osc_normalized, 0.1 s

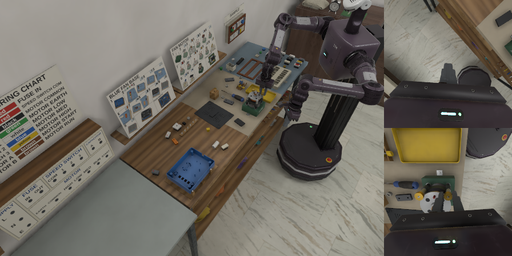R 520 -2 142, 1 0 -100, -77 64 -1, 21. L 512 375 237, 20 6 -98, -7 -99 -8, 0. Base. Camera 1092 1354 1440, -3 -65 -76, -99 12 -6

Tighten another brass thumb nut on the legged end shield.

[0.000, 0.000, 0.000, 0.011, -0.007, -0.324, 1.00, 0.000, 0.000, 0.000, 0.000, 0.000, 0.000, 1.00, 0.000, 0.000, 0.000]
